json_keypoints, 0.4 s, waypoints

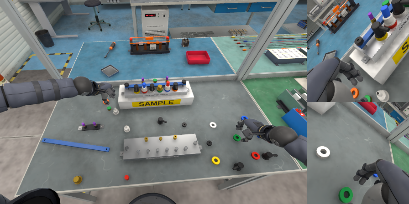R 498 -379 49, 0 0 -100, 100 4 0, 46, tips 15 16 124, 24 77 125, 6 78 125, -10 40 66, -21 39 59. L 576 307 114, 0 0 -100, -99 12 0, 33, tips 15 -23 124, 23 -71 126, 6 -71 125, -10 -40 66, -21 -39 60. Base. Camera 125 10 694, 62 8 -78, 14 -99 0
{"right": {"points": [497.7, -379.3, 169.5, 464.8, -380.4, 49.4, 531.0, -377.5, 49.5], "thumb": [15.0, 16.3, 124.2], "index": [23.7, 77.3, 125.3], "middle": [6.0, 77.7, 125.4], "ring": [-9.9, 40.0, 65.6], "little": [-21.3, 39.2, 59.1]}, "left": {"points": [576.0, 307.4, 233.9, 549.3, 310.2, 114.0, 601.9, 303.7, 113.8], "thumb": [14.5, -22.8, 124.5], "index": [23.3, -70.7, 125.8], "middle": [5.8, -70.8, 125.3], "ring": [-9.9, -40.1, 65.7], "little": [-21.4, -39.4, 59.6]}, "base": [0.0, 0.0, 0.000]}

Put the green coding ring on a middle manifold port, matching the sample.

{"right": {"points": [497.9, -379.4, 169.6, 464.8, -380.5, 49.5, 531.3, -377.6, 49.6], "thumb": [15.1, 15.8, 124.4], "index": [23.9, 77.2, 125.5], "middle": [6.0, 77.8, 125.4], "ring": [-9.9, 40.1, 65.4], "little": [-21.1, 39.2, 59.1]}, "left": {"points": [589.8, 337.2, 172.0, 563.6, 340.3, 51.9, 616.3, 333.2, 52.0], "thumb": [14.6, -22.5, 124.5], "index": [23.3, -70.9, 125.9], "middle": [5.8, -71.0, 125.3], "ring": [-10.1, -40.5, 66.1], "little": [-21.0, -39.6, 59.3]}, "base": [0.1, 0.0, 0.001]}
